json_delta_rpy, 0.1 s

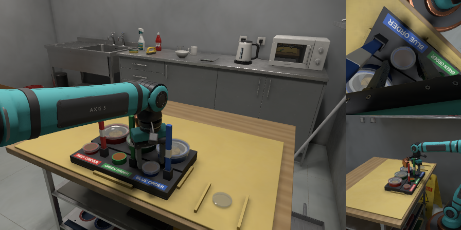R 411 -109 83, 0 0 -100, -70 72 0, 64. Camera -148 -383 527, 86 31 -41, 35 -94 2

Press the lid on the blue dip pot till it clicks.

{"arm": {"grip": 0.35}}
